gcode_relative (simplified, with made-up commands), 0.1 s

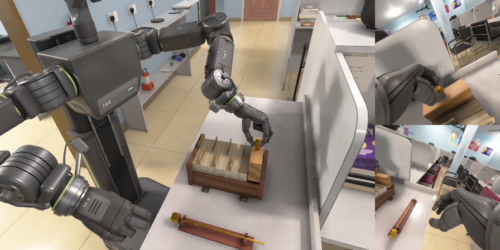R 501 -329 211, 10 41 -91, 99 0 11, 16, tips 13 25 104, 20 54 105, 5 54 105, -8 34 56, -18 33 50. L 619 33 158, 28 -23 -93, -94 -24 -22, 12, tips 13 -26 104, 20 -49 105, 6 -52 105, -8 -36 47, -18 -35 42. Base. Camera 736 -470 598, -46 66 -59, 85 52 -8

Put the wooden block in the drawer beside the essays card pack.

T1 G91 G1 X0.0 Y0.0 Z0.0 A0.0 B0.0 C0.0 S16.2
T2 G91 G1 X-0.4 Y1.5 Z-1.1 A0.3 B0.1 C0.0 S0.0
